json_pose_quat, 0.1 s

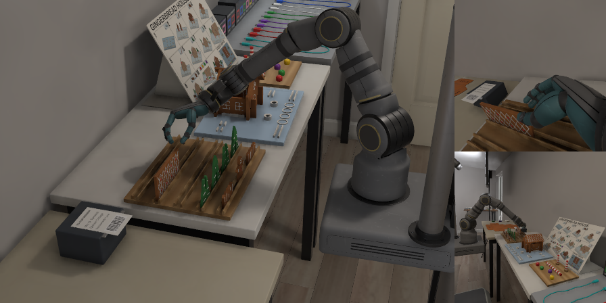R 557 45 948, 0 81 -58, 100 0 0, 19, tips 13 24 105, 18 55 105, 4 55 105. Base. Camera 52 1358 1734, 24 -83 -51, -96 -26 -2
{"arm": {"position": [0.557, 0.045, 0.948], "rotation": [0.325, -0.627, -0.630, -0.323], "gripper": 0.019, "thumb": [0.013, 0.024, 0.105], "index": [0.018, 0.055, 0.105], "middle": [0.004, 0.055, 0.105]}, "base": [0.000, 0.000, 0.000]}

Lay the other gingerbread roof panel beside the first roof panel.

{"arm": {"position": [0.557, 0.047, 0.943], "rotation": [0.326, -0.629, -0.626, -0.326], "gripper": 0.020, "thumb": [0.013, 0.023, 0.105], "middle": [0.004, 0.056, 0.105]}}
